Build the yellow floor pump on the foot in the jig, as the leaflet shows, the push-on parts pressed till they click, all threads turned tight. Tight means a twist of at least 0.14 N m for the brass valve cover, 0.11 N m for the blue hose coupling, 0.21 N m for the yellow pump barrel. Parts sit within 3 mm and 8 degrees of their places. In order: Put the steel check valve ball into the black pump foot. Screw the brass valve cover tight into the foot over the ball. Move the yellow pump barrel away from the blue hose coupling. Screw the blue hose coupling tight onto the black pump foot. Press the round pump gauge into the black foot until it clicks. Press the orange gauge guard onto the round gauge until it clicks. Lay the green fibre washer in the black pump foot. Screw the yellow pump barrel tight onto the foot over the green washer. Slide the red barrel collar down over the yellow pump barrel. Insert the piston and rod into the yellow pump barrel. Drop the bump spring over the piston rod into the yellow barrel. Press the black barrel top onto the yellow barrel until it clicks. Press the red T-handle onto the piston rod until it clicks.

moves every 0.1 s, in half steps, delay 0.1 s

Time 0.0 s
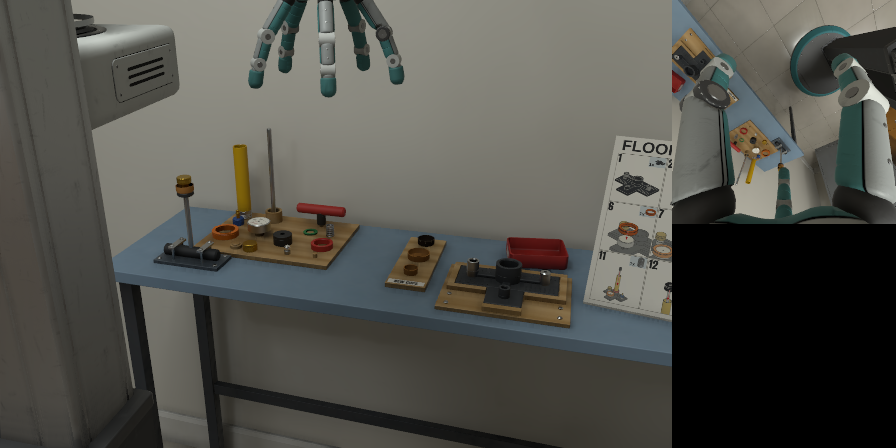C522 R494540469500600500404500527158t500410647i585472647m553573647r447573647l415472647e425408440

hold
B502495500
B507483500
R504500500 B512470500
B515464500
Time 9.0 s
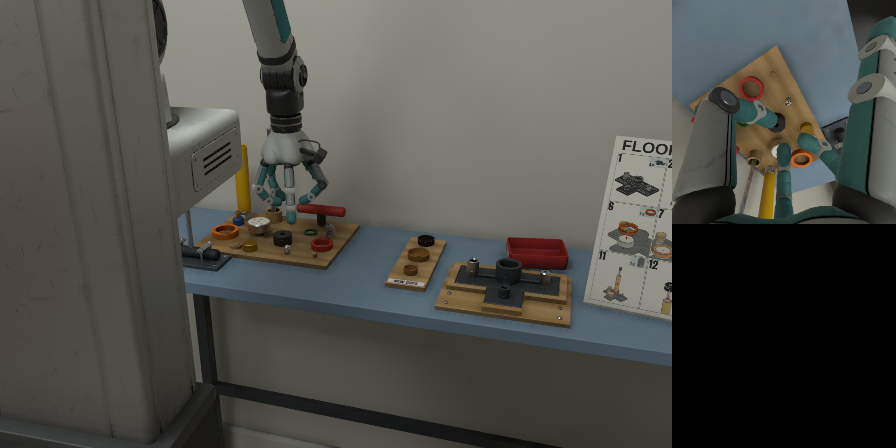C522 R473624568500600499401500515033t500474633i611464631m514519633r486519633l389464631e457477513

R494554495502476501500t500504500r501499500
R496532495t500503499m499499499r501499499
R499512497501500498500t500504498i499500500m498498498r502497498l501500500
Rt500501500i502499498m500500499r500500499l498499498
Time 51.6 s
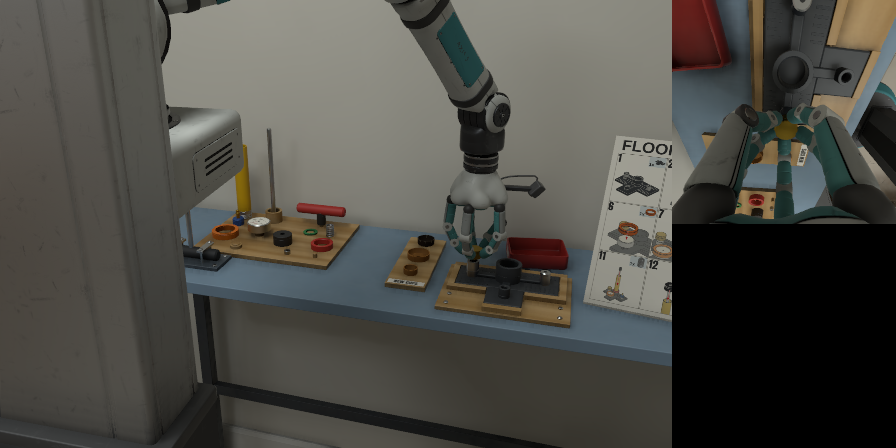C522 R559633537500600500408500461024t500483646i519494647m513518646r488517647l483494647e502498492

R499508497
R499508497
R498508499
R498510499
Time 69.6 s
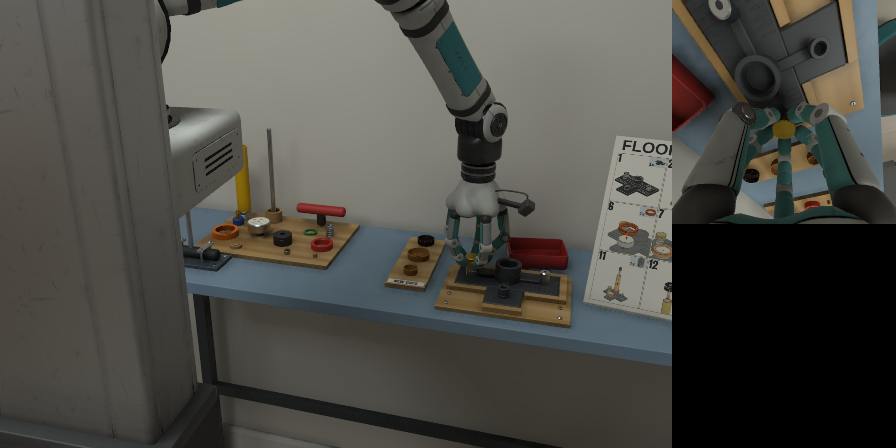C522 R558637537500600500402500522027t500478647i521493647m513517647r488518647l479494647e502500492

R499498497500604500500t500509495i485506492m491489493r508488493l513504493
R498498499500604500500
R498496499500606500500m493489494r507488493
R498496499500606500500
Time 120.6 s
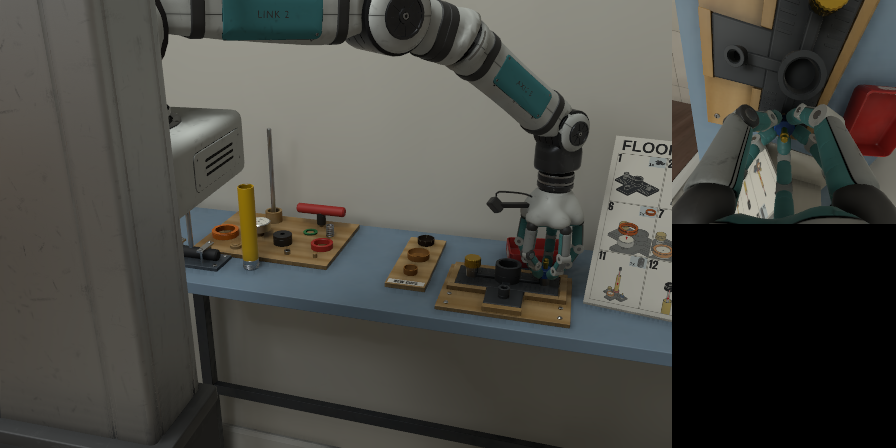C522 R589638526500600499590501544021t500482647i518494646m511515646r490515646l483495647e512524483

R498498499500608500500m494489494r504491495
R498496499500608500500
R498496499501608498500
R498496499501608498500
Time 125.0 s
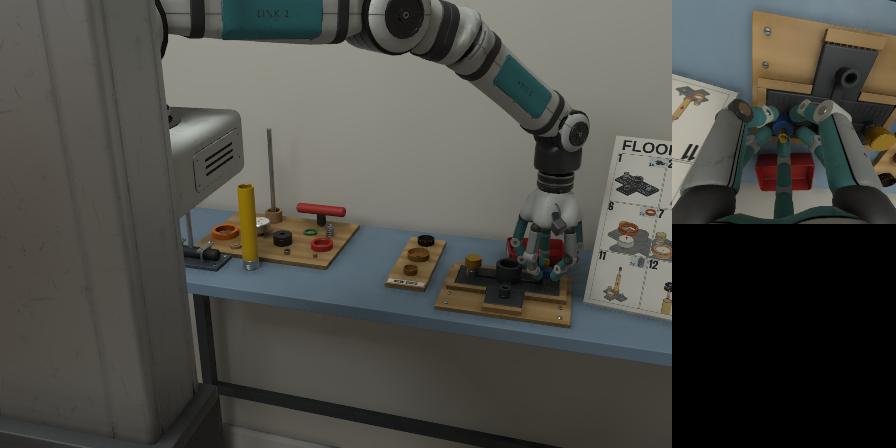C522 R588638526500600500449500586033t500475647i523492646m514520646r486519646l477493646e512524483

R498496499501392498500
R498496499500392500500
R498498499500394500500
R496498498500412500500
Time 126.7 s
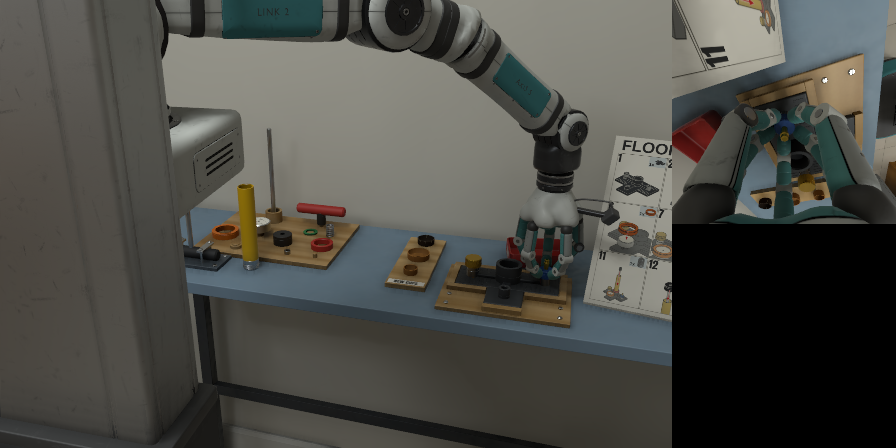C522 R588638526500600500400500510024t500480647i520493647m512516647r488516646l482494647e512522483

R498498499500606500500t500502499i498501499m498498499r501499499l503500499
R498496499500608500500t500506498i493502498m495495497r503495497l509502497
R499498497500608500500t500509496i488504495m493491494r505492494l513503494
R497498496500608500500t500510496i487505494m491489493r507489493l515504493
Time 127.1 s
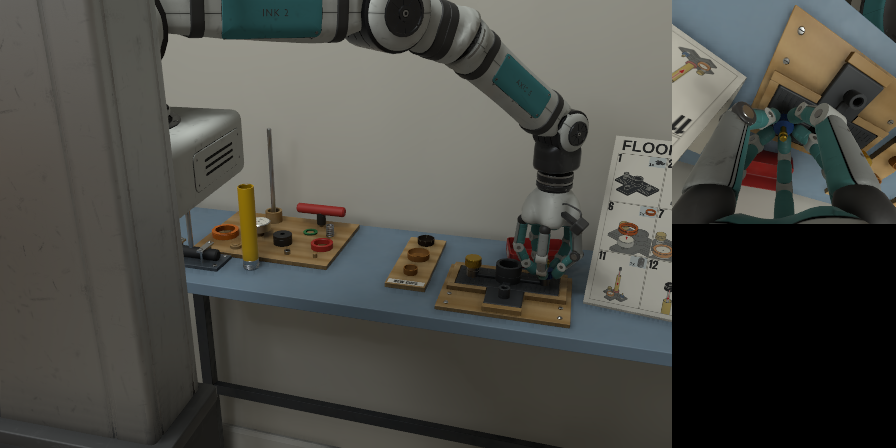C522 R588638526500600500436500577022t500479647i519494647m511514647r490515647l481495647e512523483

R496498498500608500500
R496496498500608500500i488504494
R496496498500608500500
R496498498500608500500l515502492
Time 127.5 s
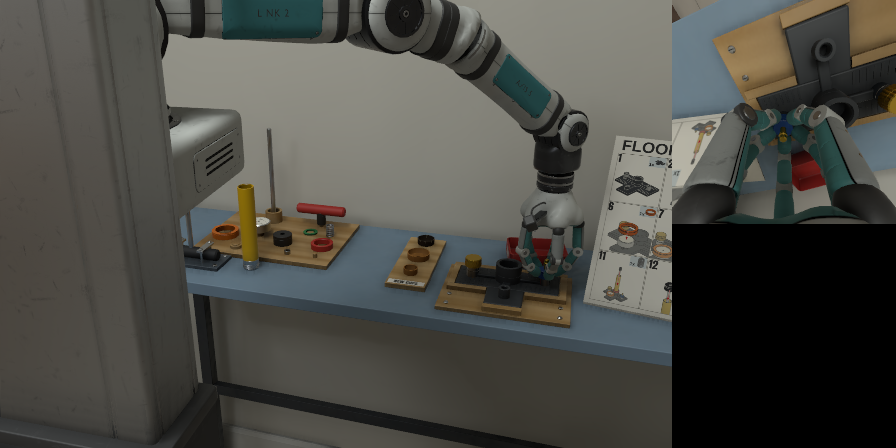C522 R589638526500600500511500599020t500480647i518495646m510514646r490515646l482496647e512523483

R496498498500608500500
R496498498500608500500
R496498498500608500500
R496498498500606500500
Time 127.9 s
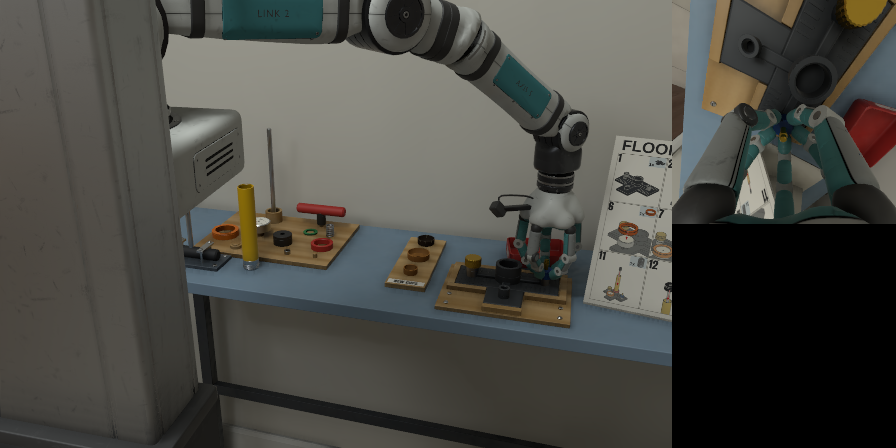C522 R589638526500600500579500561020t500481647i518495646m510514647r490515646l482496647e512523483

R496498498500606500500
R496496498501608498500
R496496498501608498500
R496498500500608500500
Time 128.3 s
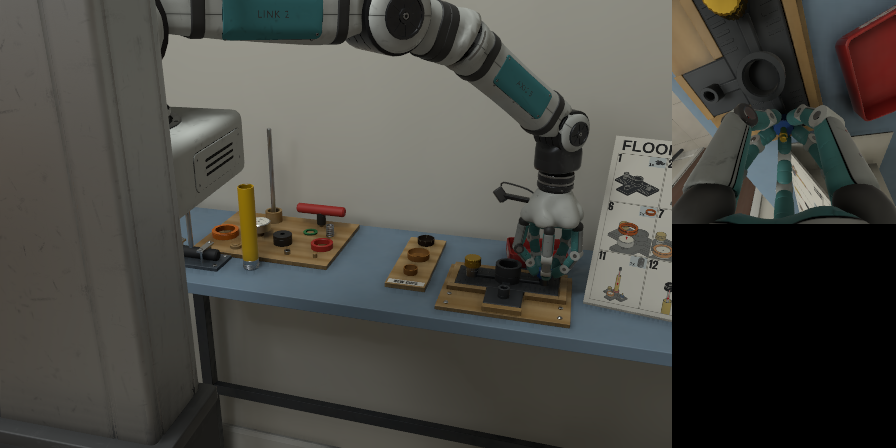C522 R589638526500600500599500486020t500481647i518495646m510514647r490515646l482496647e512523483

R496498500502608501500
R496496500501608498500
R498496499500608500500t500508496r505489494
R497498501500608500500
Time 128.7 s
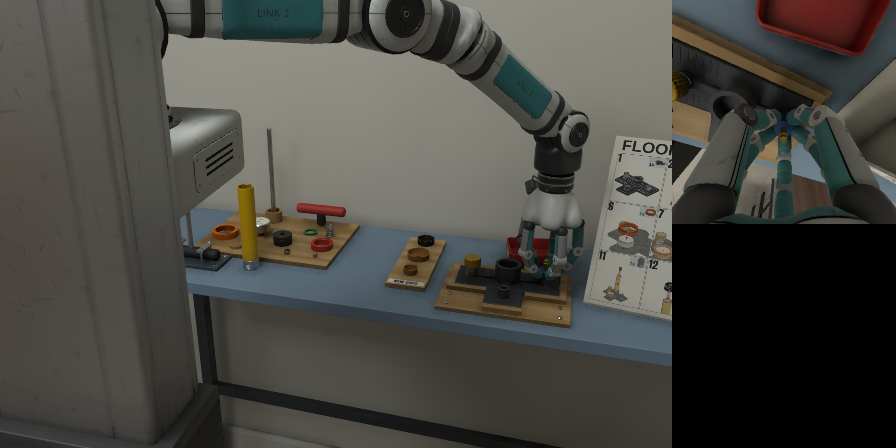C522 R588638526500600500559500419020t500481647i518495646m511514647r491515646l482496647e512523483

R497496501500606500500
R497496501501586498500
R498498499501562498500m489491493l515502492
R498496499500536500500
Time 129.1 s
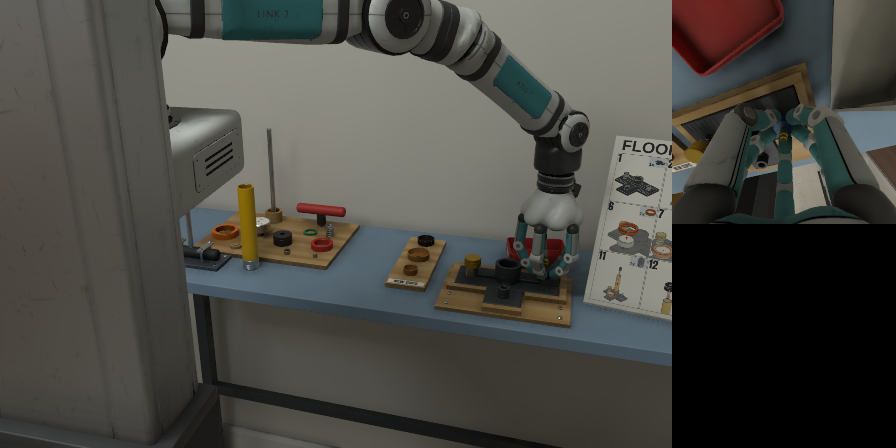C522 R588638526500600500489500401020t500481647i517493646m512513647r492515646l482497647e512523482

Ri489507494m488492493r502488495l516499493
Ri489508494m487492493r501488495
Ri490509493l516498492
hold
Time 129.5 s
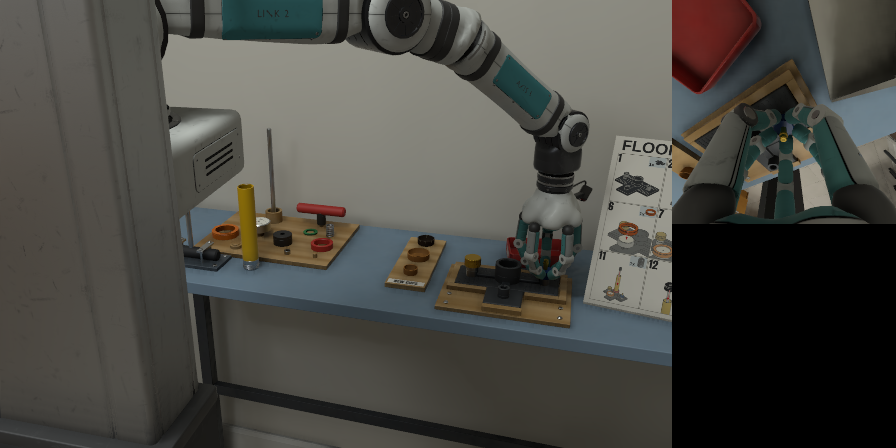C522 R588638526500600500474500403020t500481647i517492646m512513647r492515646l482498647e512523483

hold
Ri490509493r500487494l516497492
R500498500
hold
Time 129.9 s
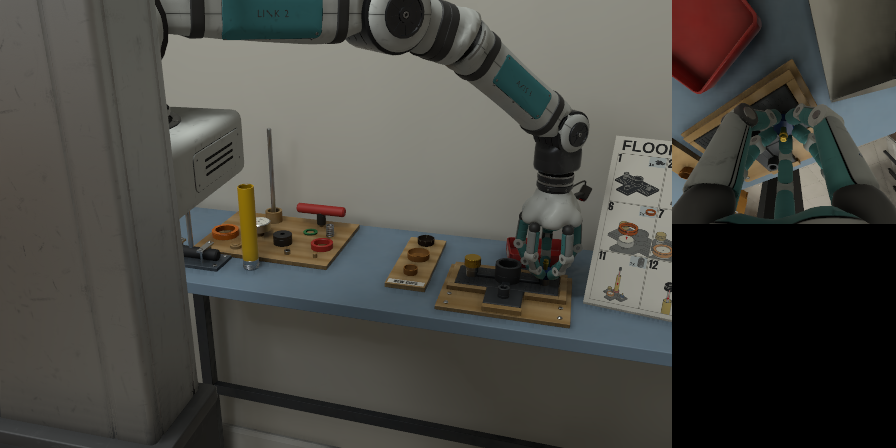C522 R588638526500600500474500403020t500481647i517493646m511513647r492515646l482497647e512523483

hold
hold
Rt500506497i491506495m490492494r503491496l515498493
R498496499501504498500t500503498i497503498m495497497r500495498l506499497
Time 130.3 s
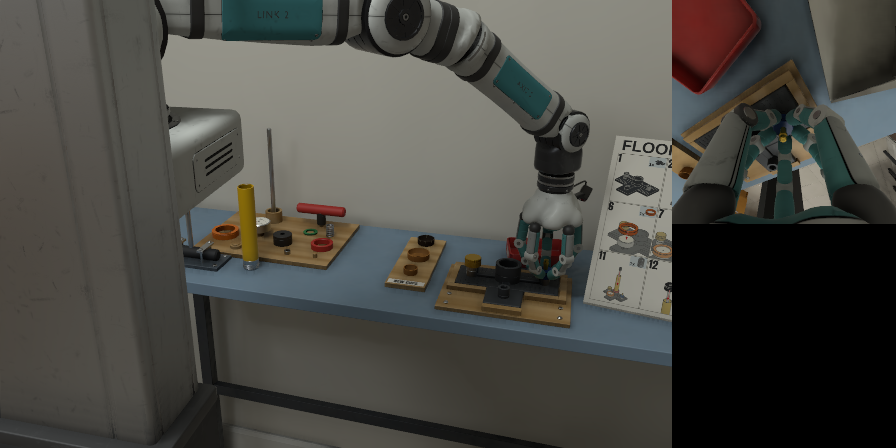C522 R588638526500600500475500403020t500481647i517494646m511514647r491515646l482497647e512524482

Rt500499500i501500500m500501500r499500500l499500500
Rr499500500
Ri501500500m500501500r499500500l500499500
Rt500499500m500501500r499500500l500499500
Rt500498500i502499500m501502500r499501500l499498500
Rt500496499i504499499m502503499r497503499l497498499
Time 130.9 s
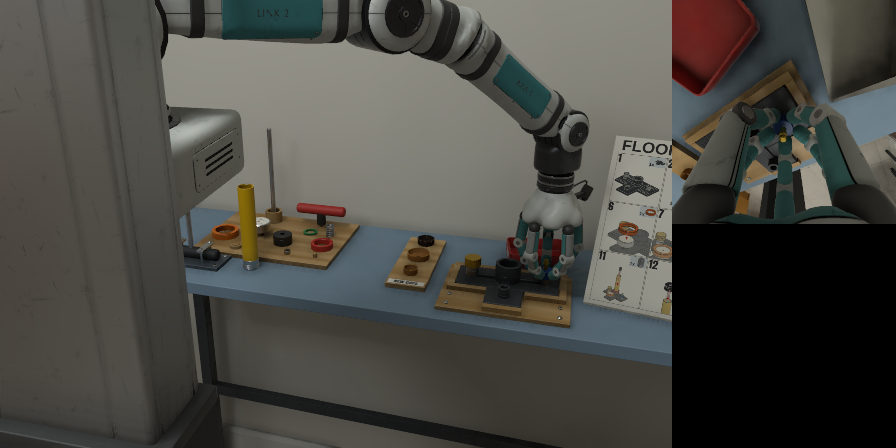C522 R589638526500600500473500404025t500479647i519493646m512515647r490517647l479496647e512523482

R498498499500494500500t500497500i503499500
R498498499500488500500t500499500m502503500l497499500
R496498498500474500500l499498500
R496498498500458500500r499500500
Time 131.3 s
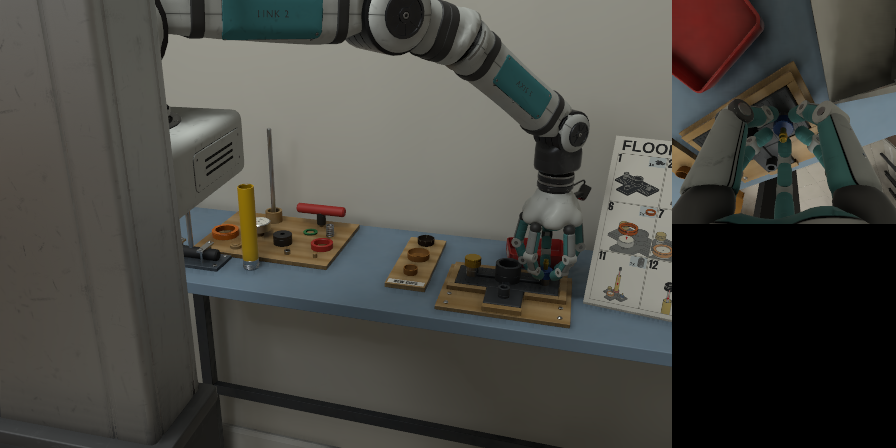C522 R589638526500600500479500402031t500476647i522492646m514518646r487520646l477495647e512524483

R498498499500432500500r499500501
R498498499500408500500i501500501
R496496498500396500500
R496496498500394500500
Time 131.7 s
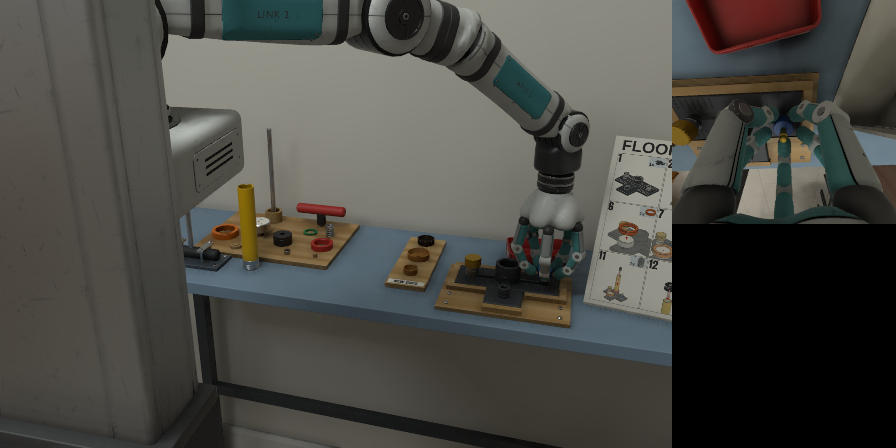C522 R589638526500600500534500406032t500476647i523492647m514519647r486520647l477493647e512524483

R498496499500392500500
R498498499500392500500
R498498499500392500500
R498498499500394500500
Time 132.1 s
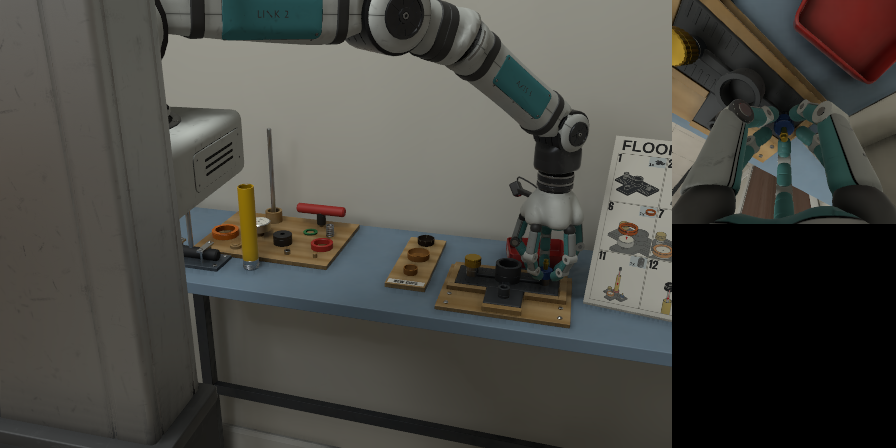C522 R589638526500600500591500459032t500476647i523492647m514519647r486520647l477493647e512524483

R498496499500406500500
R496496498500430500500
R496498498500458500500
R498498499500482500500
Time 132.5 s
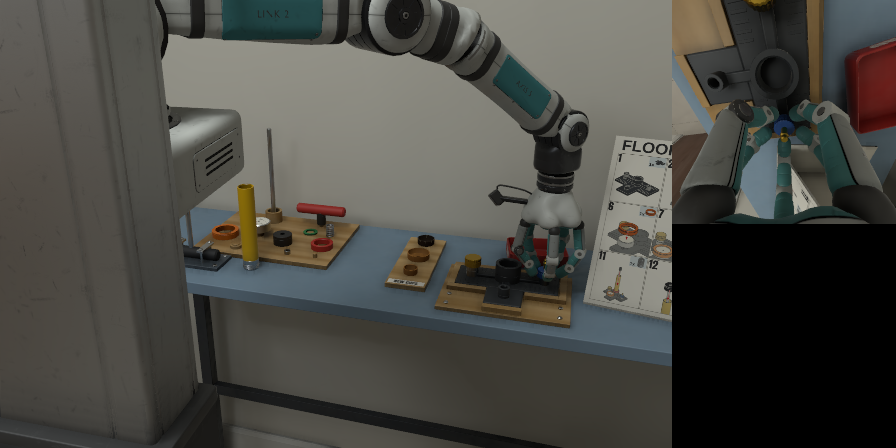C522 R588638526500600500598500519032t500476647i523492647m514519647r486520647l477493647e512524483

hold
hold
hold
R497498496500506500500t500503500i496502500m498497500r502496500l503500500
R497498496500514500500t500505500i494502500m497496500r503495500l505501500
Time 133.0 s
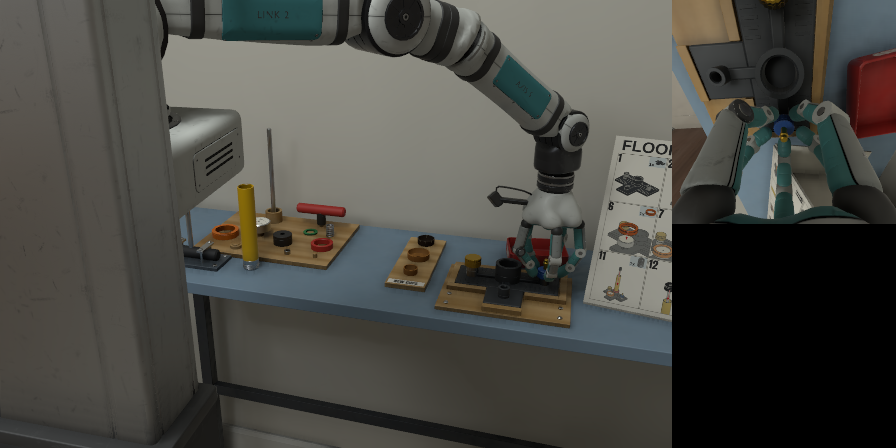C522 R589638526500600500597500523032t500476647i523492647m514519647r486520647l477493647e512524483

R498496499500528500500t500505500m497496500r503495500
R498496499501544498500t500505500i494502499m496496500r504495499l505502500
R498498499501570498500t500501500i499501499m499500500r504495500l505502500
R498498499500594500500t500500499r500499499l503501500
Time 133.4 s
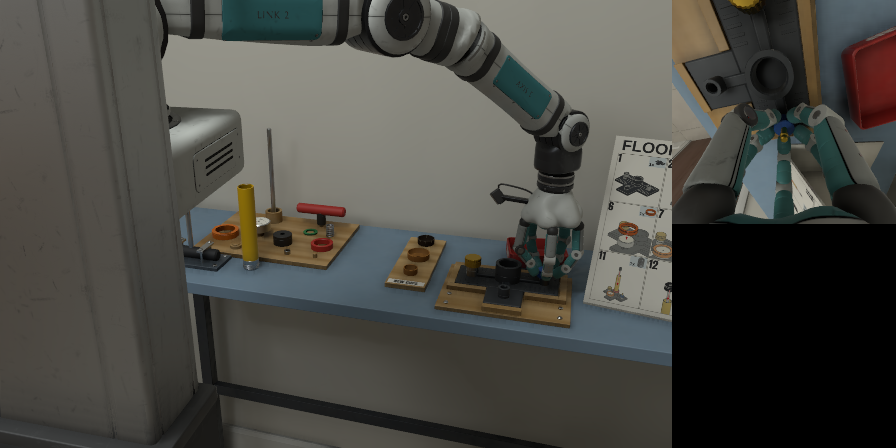C522 R589638526500600500600500503023t500480647i519493648m512516647r489516647l481494647e512524483

R496498498500604500500t500505498i493503497m496495497r502494497l505500497
R498498499500606500500t500509496i488505494m493491495r504490494l509500495
R498496499500608500500t500509496i487506493m493490494r505489494l511500494
R498496499501608498500i490507494m493492495r505490494l510498495
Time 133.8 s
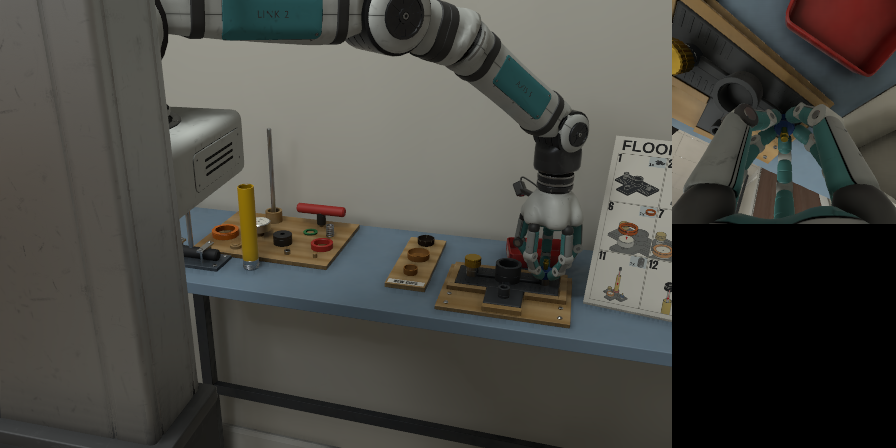C522 R588638526500600500576500436021t500481647i518492647m512514647r491515647l482497647e512524483

R498496499501608498500i491510494m490494494r504488493l512497494
R498496499500608500500t500509495i491513494m487494494r502485493l513496494
R498496499500592500500i491513494m486495494r499483493l515493493
R498496499500568500500i493514494m487496494r497482493
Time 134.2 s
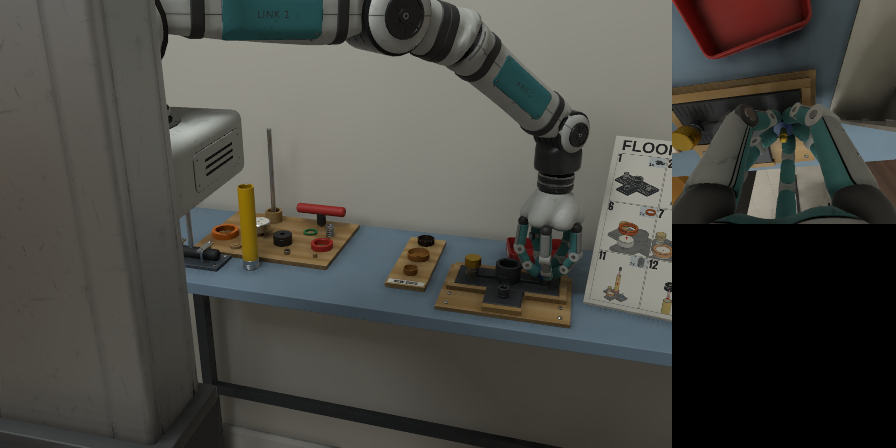C522 R589638526500600500508500400021t500482646i515490646m514511646r495518646l481498646e512524482

R496496500500542500500t500509495i493512495m486498495l516492493
Rm486500495
Rm486500496r497481493l516498492
R496496500501502498500i492505496
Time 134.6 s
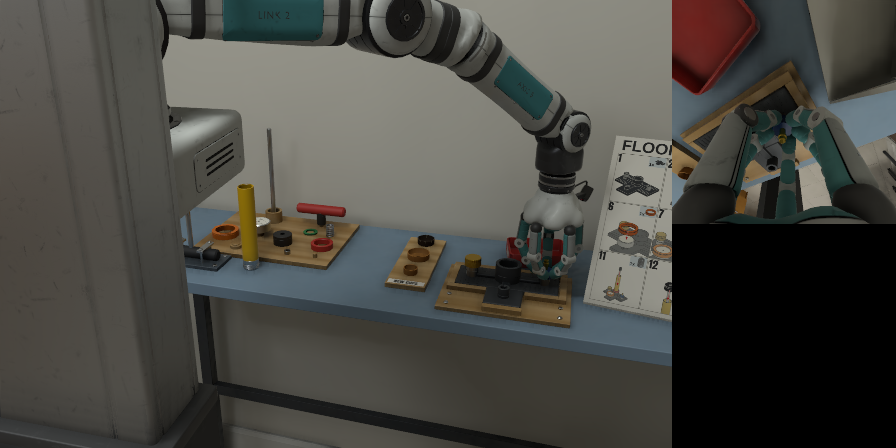C522 R589638526500600500475500403020t500482646i516497646m512512646r496517646l481493647e512524482

hold
Ri491504496l516501493
Rt501509496i492504496m492495496r498484494l515501493
Rt500504498i496502498m495498498r498492498l507500497
R496498500500502500500t500500499i500501500m500499500r500499500l500499500
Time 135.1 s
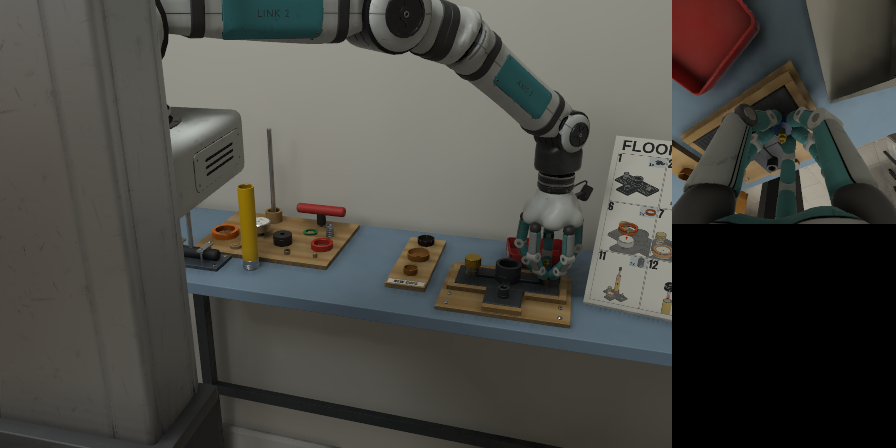C522 R589638526500600500474500403020t500481646i516497647m511513646r496517646l481493647e512523482

R496490500t500499500i501500500m500501500r499500500l500499500
R496478500r499500500l500499500
R487464504500498500500t500499500i501500499m500501499r498500499l499499499
R472452510500496500500t500498500i503499500m501503500r497502500l498500500
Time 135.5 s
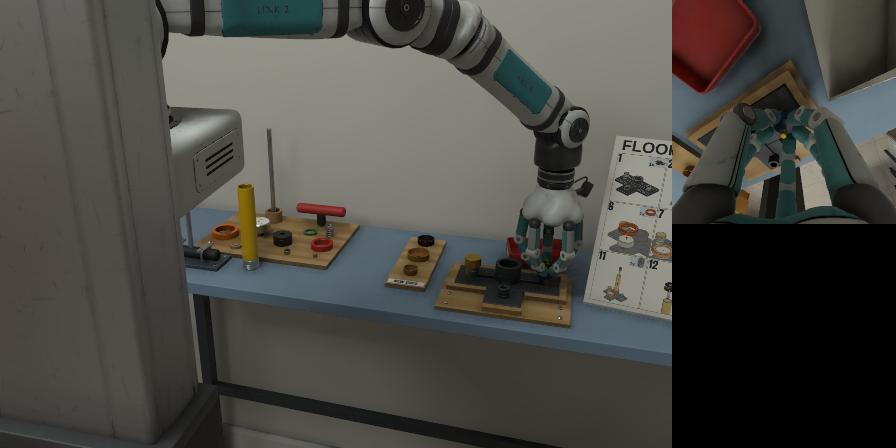C522 R588636526500600500473500404022t500480646i518496647m512514646r495518646l480492647e512521483

R447452524500488500500t500494500i507497500m504506500r493504500l495499500
R418460536500478500500t500491500i509495500m505509501r490506501l492498500
R396472548499468502500t500489500i511495500m506510500r489507500l490498499
R387482552499462502500t500489500i511495500m507510500r490508500l489497499
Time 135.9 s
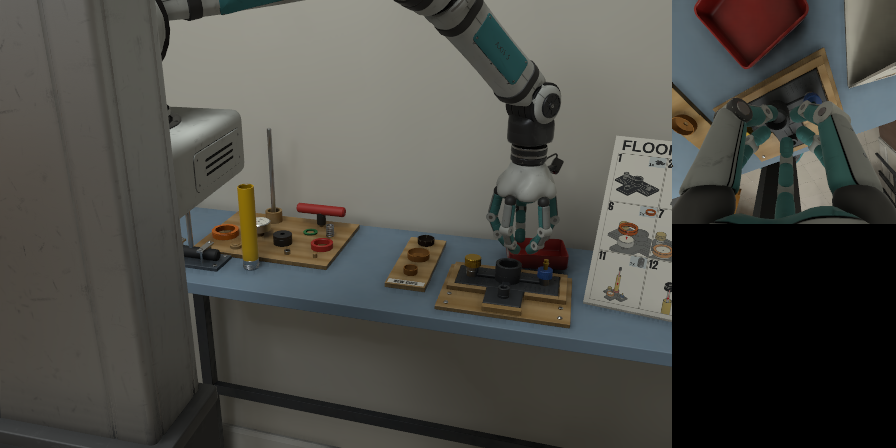C522 R575627533501600500485500401037t500472646i525493646m515521646r487523646l475491647e508505486

R385490553500458500500i509497500m505508500l492498500
R383494552500454500500i505498500
R383496552499450502500
R385498553499446502500r499501500
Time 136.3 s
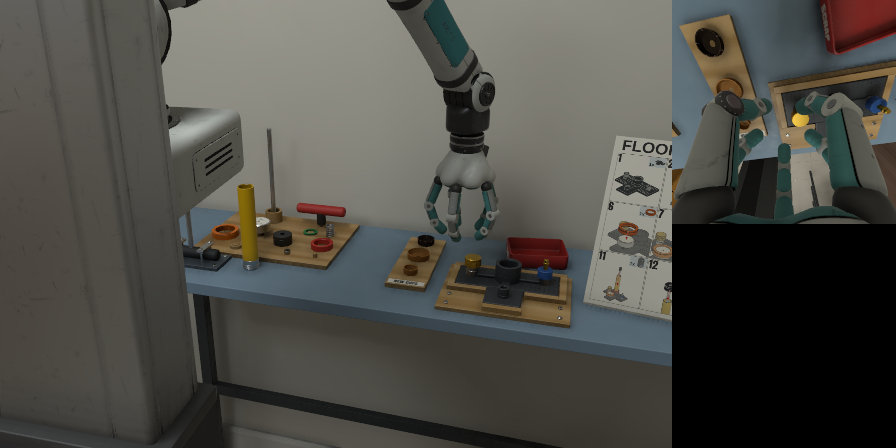C522 R551625545501600500518500402056t500463646i534489646m521529646r479529646l466489646e498492494

R385498553502444501500
R385498553502444501500
R386498551499444502500
R385498553499442502500
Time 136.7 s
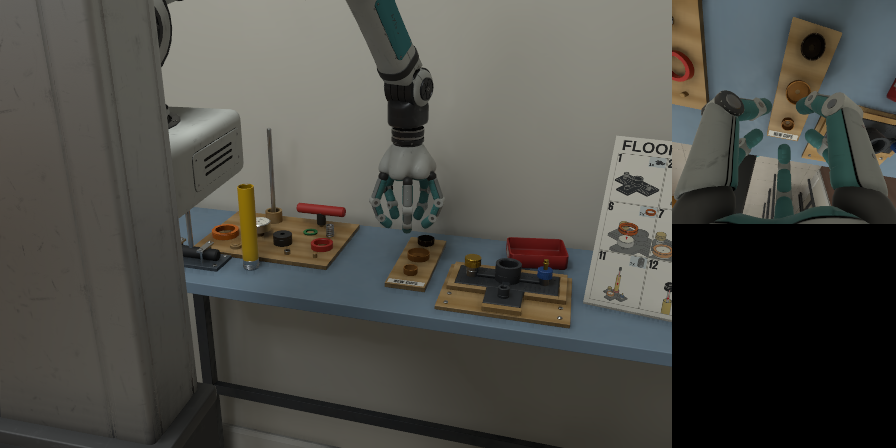C522 R526625557501600500556500417058t500463646i535489646m521530646r479530646l465489646e486486502

R387498554502442501500
R387498552502444501500
R387498552500446500500
R386500551499448502500
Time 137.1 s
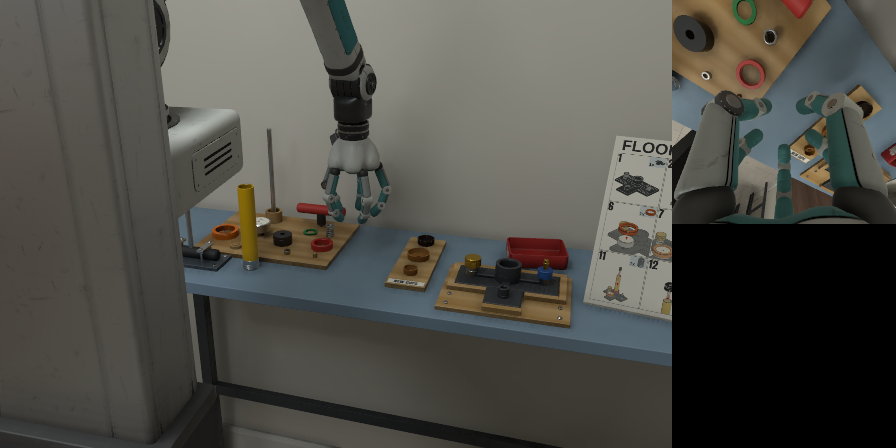C522 R502625569501600500586499448058t500463646i535489646m521530646r479530646l465489646e473484509

R385500553501452503500
R387500552502456501500
R387502552502460501500
R387506552500464500500
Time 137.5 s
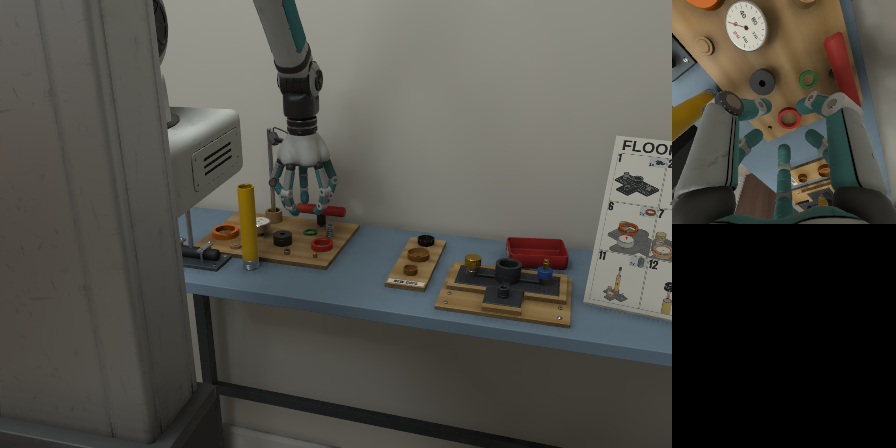C522 R477626581501600500598499481058t500463646i535489646m521530646r479530646l465489646e460485516

R399512547499472502500
R414518539501484503500
R441520526502492501500
R469520513
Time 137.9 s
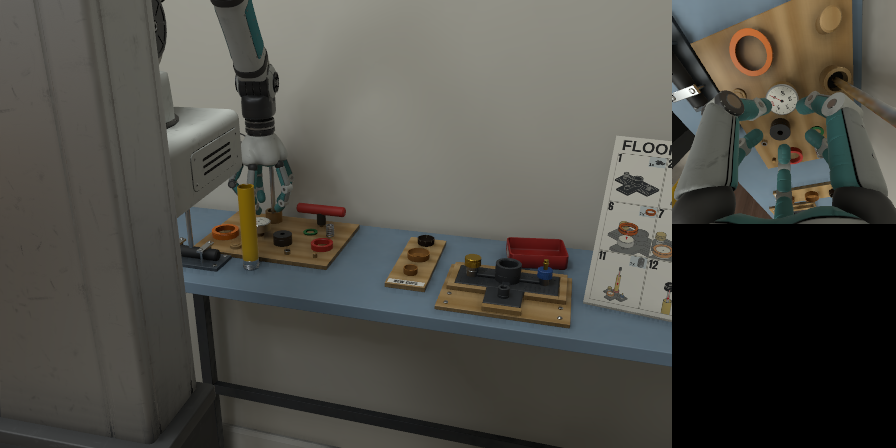C522 R456629591500600500600500499058t500463646i535489646m521530646r479530646l465489646e448491521

R489514503
R497506501
hold
hold
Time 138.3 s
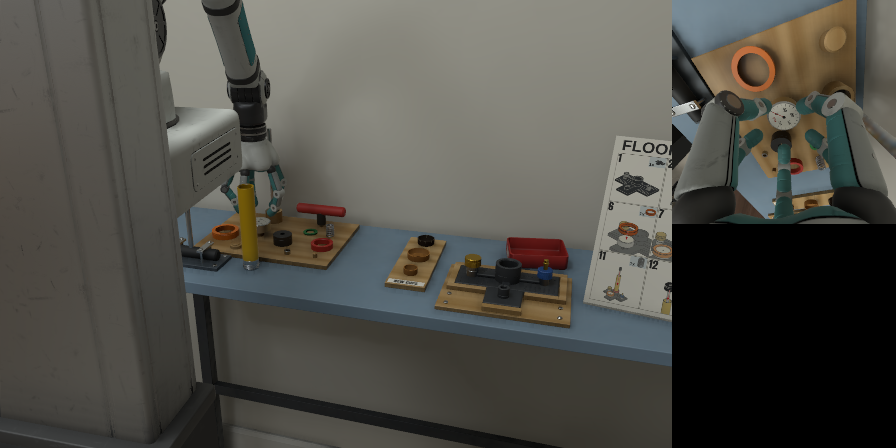C522 R454632593500600500600500500058t500463646i535489646m521530646r479530646l465489646e445495523

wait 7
R504498497
hold
hold
R502500496
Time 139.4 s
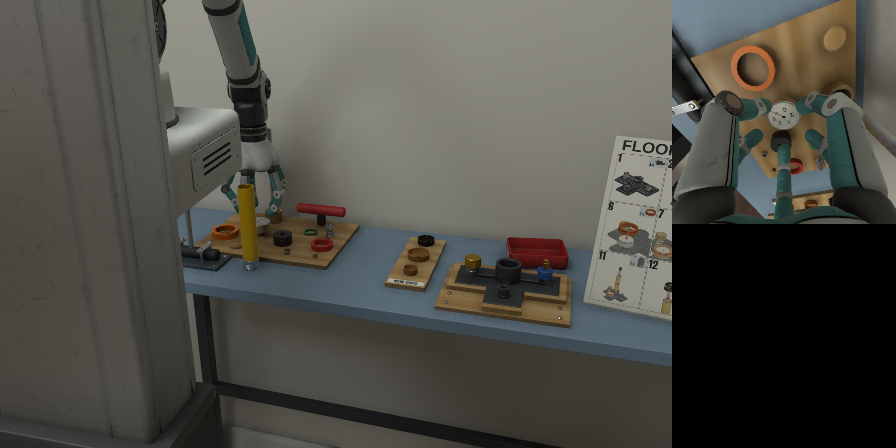C522 R454632592500600500600500500058t500463646i535489646m521530646r479530646l465489646e445495523

R502506496
R504514497
R503528499
R503536499
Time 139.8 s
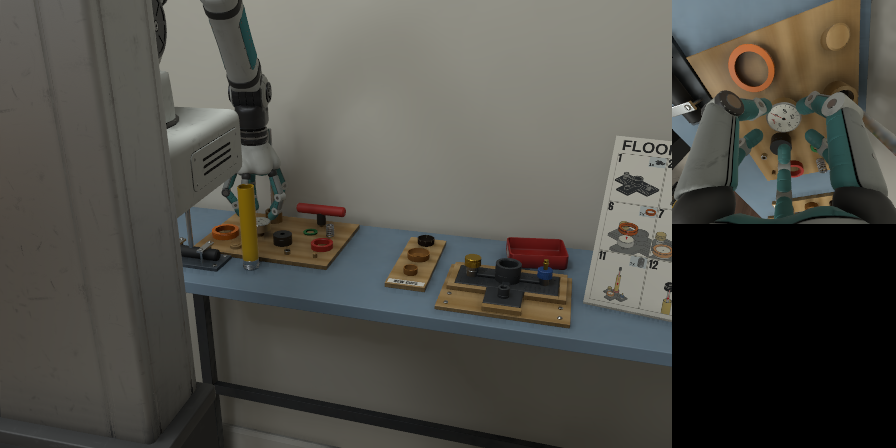C522 R454635592500600500600500500058t500463646i535489646m521530646r479530646l465489646e446496523

R502532496
R502520496
R501508498
R501502498
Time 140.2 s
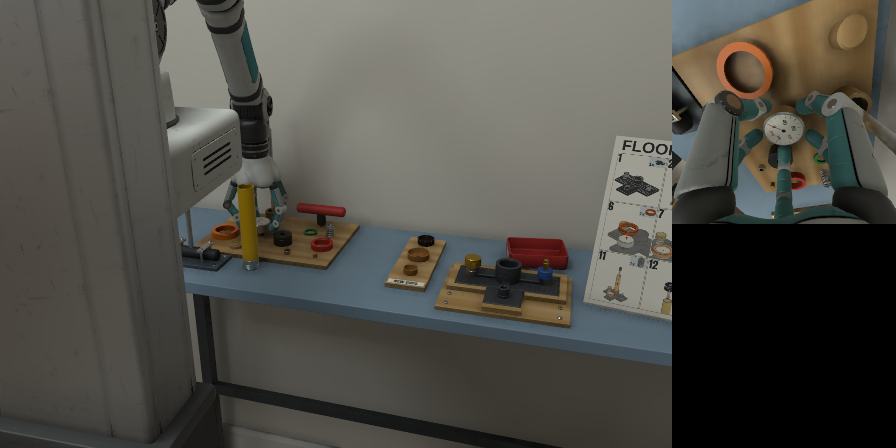C522 R454641592500600500600500500058t500463646i535489646m521530646r479530646l465489646e446502524

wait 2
Rt500501500i499500500m499499500r500499500l501501500
Rt500505500i496501500m498496500r502496500l504502500
R501496498500498500500
Rt500505500i496501500m498496500r503497500l505501500
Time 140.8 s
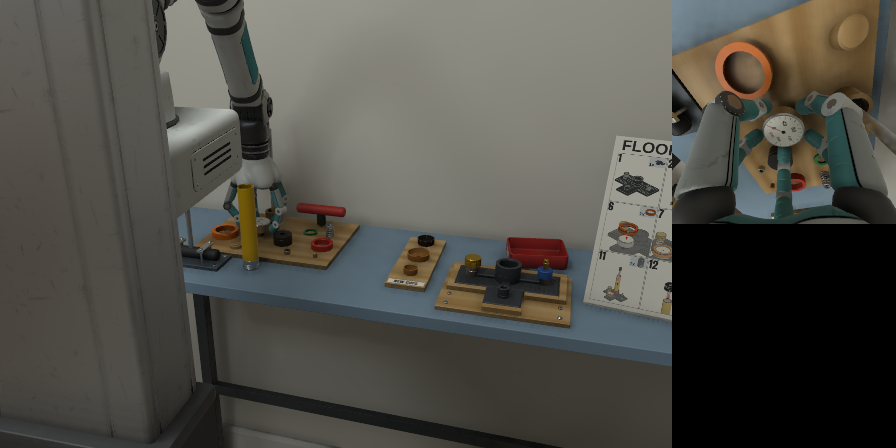C522 R454641592500600500600500500055t500465646i534489646m521529646r479529646l466489646e446502525

R501498498500498500500t500505500i495501500m497496500r503497500l505501500
R501496498500498500500t500499500i495502500r503497500l505501500
R501486498t500499500i501500500m499500500r502496500l500499500
R502472496t500506498i494502498m496495498r503496498l506502498
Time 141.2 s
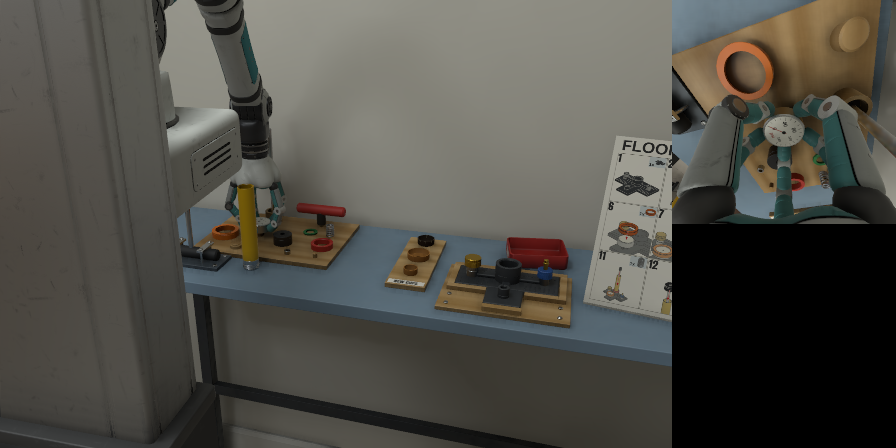C522 R454641592500600500600500502047t500468647i530490647m519525647r482525647l470491647e446502525

R505444496t500514495i484505493m490487493r509488493l516505493
R510418494t500519492i475508488m485480488r514481488l524508488
R523400485t500519491i474508486m484479486r515479487l526508486
R542398472l525508486
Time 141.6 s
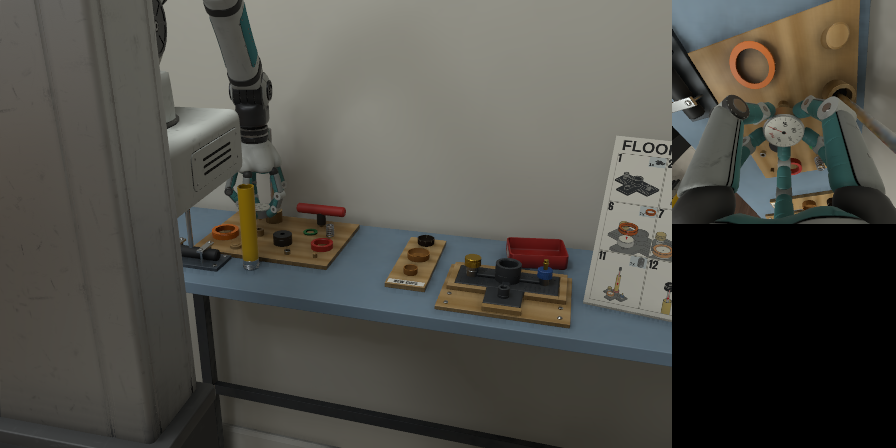C522 R455630592500600500600500502044t500470647i529491647m518524646r483524646l472491647e446493522

R566416455i476507487m485480487
R584440442499500502500
R598468433
R604488430
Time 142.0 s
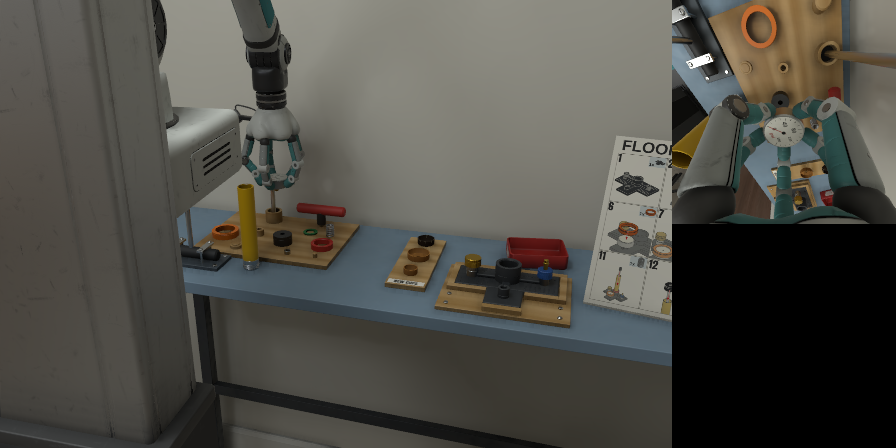C522 R468613583500600500600500502043t500470646i528491646m517524646r483524646l472491646e452477513

R607504429
R607512429
R605516428
R605516428
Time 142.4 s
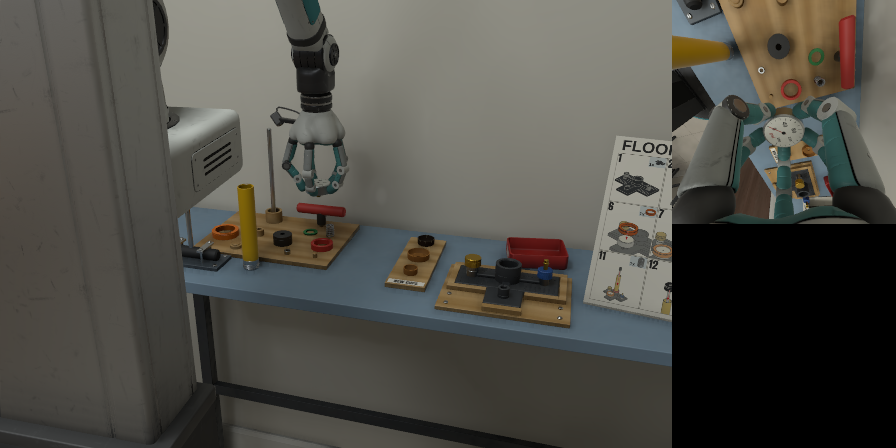C522 R490613568499600500600501502043t500470646i528491646m517524646r483524646l472491646e464473507

R605516428
R605516428
R605516428
R605516428
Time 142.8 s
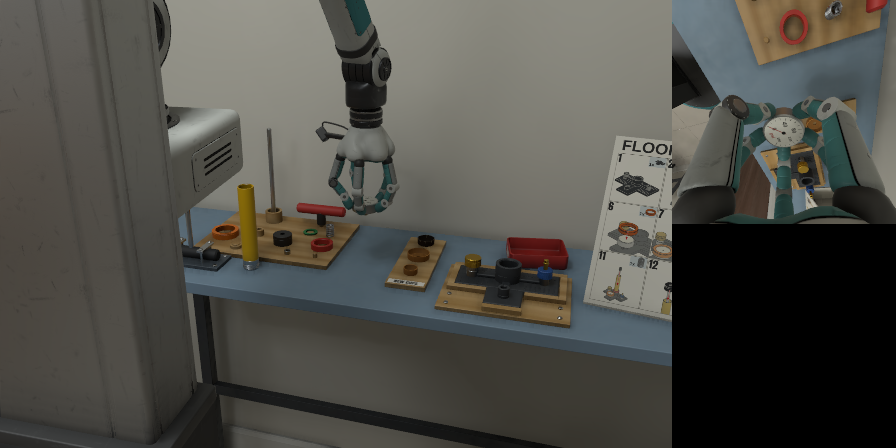C522 R513617553499600500600501502043t500470646i528491646m517524646r483524646l472491646e477474500

R605516428
R604516430
R604518430
R604518430
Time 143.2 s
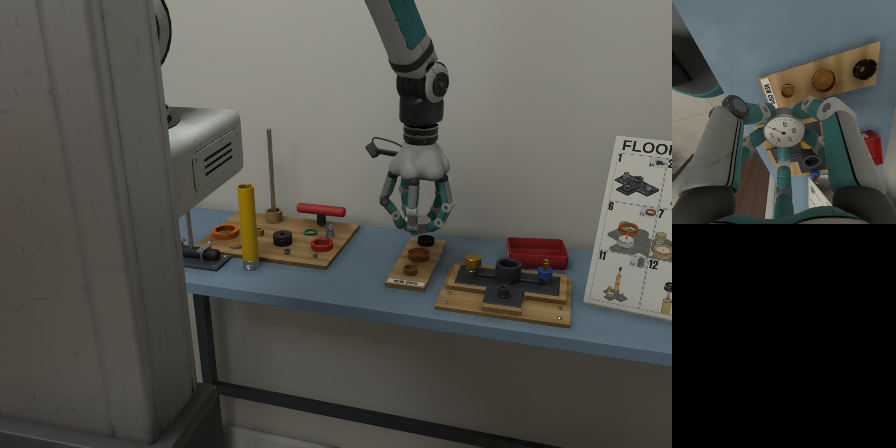C522 R535621537499600500600501502043t500470646i528491646m517524646r483524646l472491646e490478493

R602520429
R599524432
R587528441
R570530453t500519491m484481487l525509486
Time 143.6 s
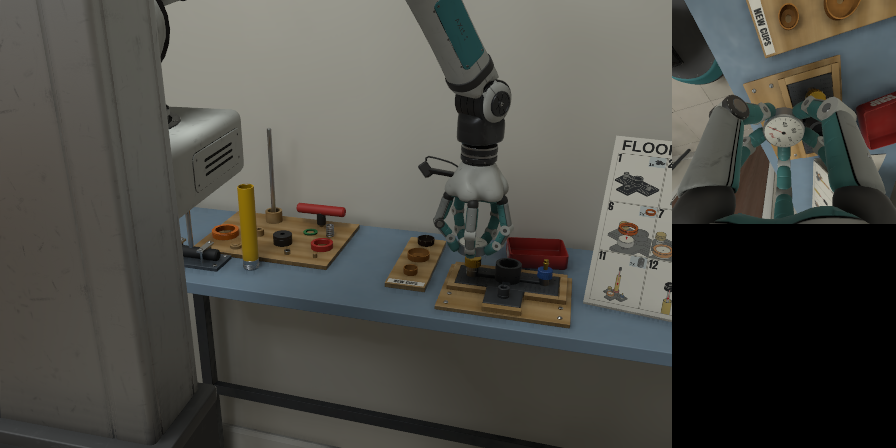C522 R557626522499600500600501502043t500470646i528491646m517524646r483524646l472491646e502486484

R542528470
R519522485
R503510495
R499502497
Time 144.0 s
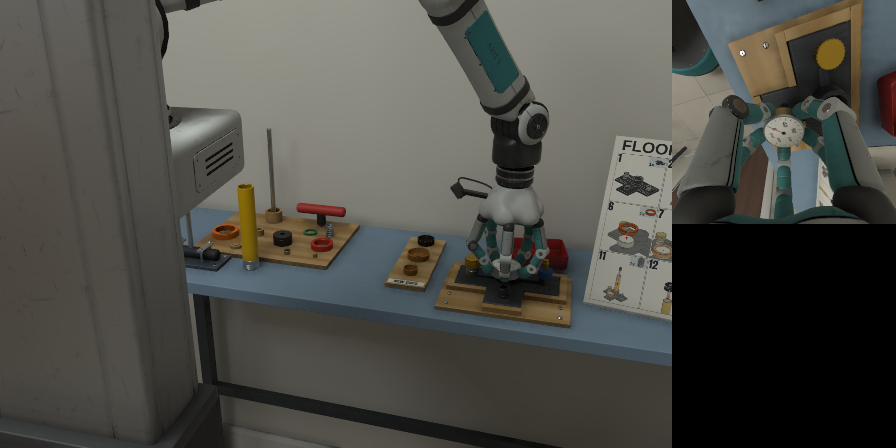C522 R568632515499600500600501502043t500470646i528492646m517524646r483524646l472491646e508494481

hold
hold
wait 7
R496496500
hold
